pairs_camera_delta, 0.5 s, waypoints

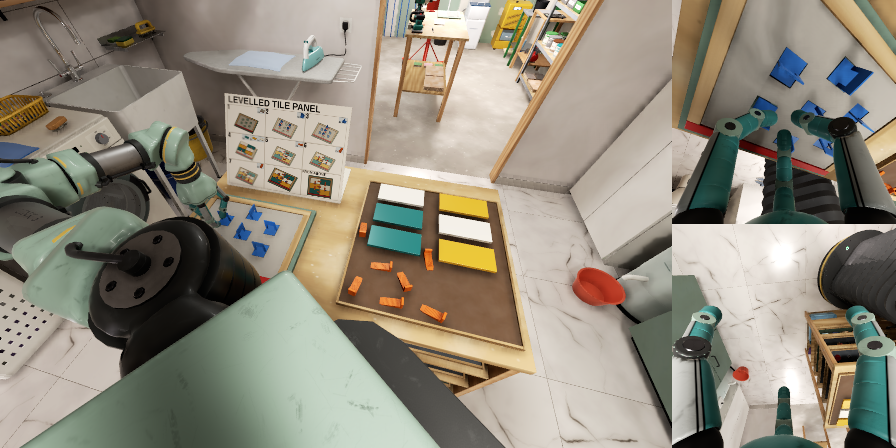R 555 417 137, 0 64 76, -65 -58 49, 142, tips 0 -82 147, 71 41 147, -71 41 147. L -338 -16 739, 9 66 75, 64 -61 46, 19, tips 0 18 147, 15 -9 146, -15 -8 147. Base. Head 50 50. Camera 642, 0 -64 -76

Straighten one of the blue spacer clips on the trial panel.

R: position x=+0 y=+0 z=+0 rotation rx=+0.0 ry=+0.0 rz=-0.1 | L: position x=-30 y=+21 z=-18 rotation rx=-2.9 ry=-16.4 rz=-19.6 grip=+1 thumb thumb_x=+0 thumb_y=+1 thumb_z=+0 index index_x=+1 index_y=+0 index_z=+0 middle middle_x=+0 middle_y=-1 middle_z=+0 | base forward=+0 left=+0 turn_left=+0.0 | head pan=-0.1 tilt=+0.0
